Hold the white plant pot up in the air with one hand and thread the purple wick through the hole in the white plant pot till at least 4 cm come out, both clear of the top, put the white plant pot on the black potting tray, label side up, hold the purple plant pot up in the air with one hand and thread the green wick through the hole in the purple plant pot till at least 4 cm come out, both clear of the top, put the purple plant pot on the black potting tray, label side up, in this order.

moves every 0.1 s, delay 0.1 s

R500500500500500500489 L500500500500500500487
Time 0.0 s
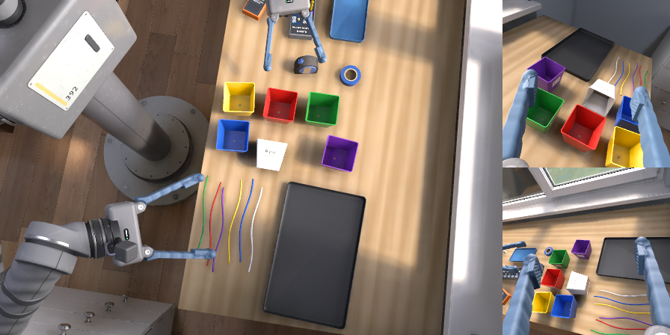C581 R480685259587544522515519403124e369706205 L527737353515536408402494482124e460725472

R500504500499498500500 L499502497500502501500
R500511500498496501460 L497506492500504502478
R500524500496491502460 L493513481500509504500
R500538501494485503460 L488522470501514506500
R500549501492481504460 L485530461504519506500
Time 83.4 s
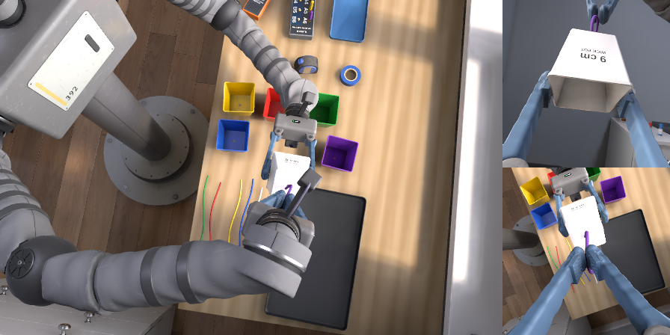C581 R515685267514592536593500465002e426648238 L520717279483454413402500519083e481761403

hold
hold
hold
hold
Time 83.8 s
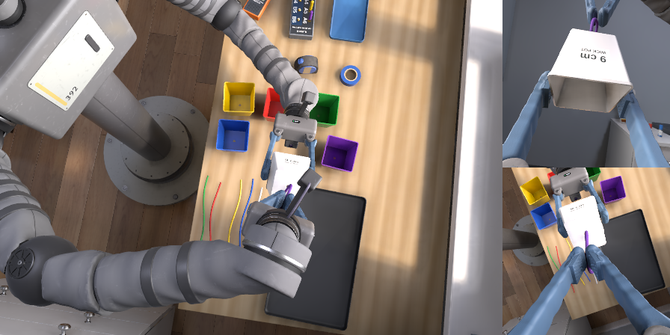C581 R515685267514592536593500465002e426648238 L519715279483454413402500519083e482760403

hold
hold
hold
hold
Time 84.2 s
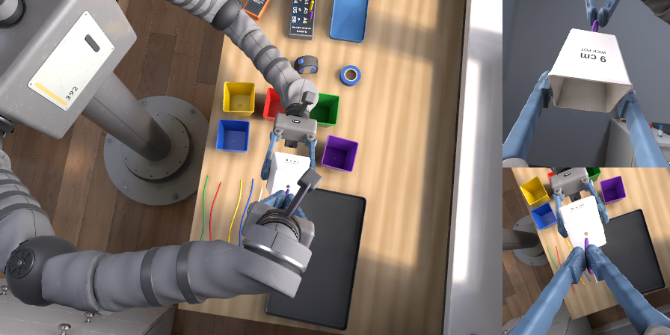C581 R515685267514592536593500464002e426648238 L519715279483454413402500519083e482760403

hold
hold
hold
hold
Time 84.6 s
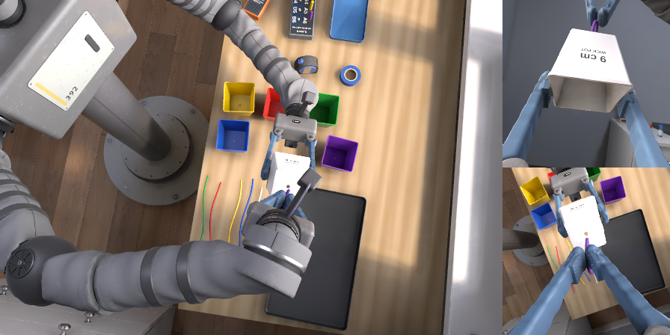C581 R515685267514592536593500464002e426648238 L519715279483454413402500519083e482760403

hold
hold
hold
hold
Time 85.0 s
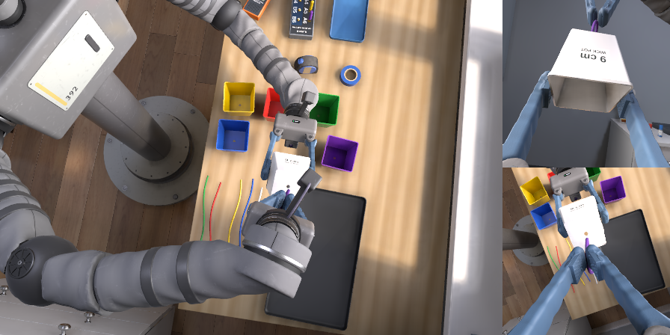C581 R515685267514592536593500464002e426648238 L519715279483454413402500519083e482760403

hold
hold
hold
hold
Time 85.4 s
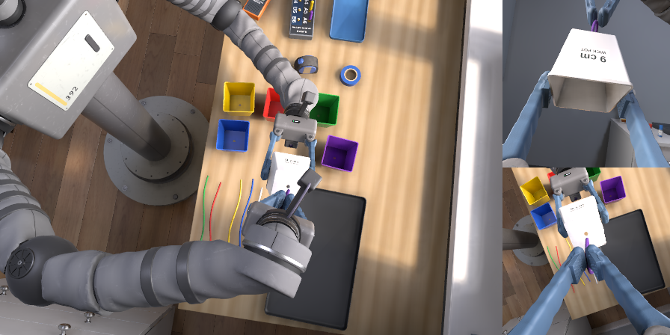C581 R515685267514592536593500464002e426648238 L519715279483454413402500519083e482760403

hold
hold
hold
hold
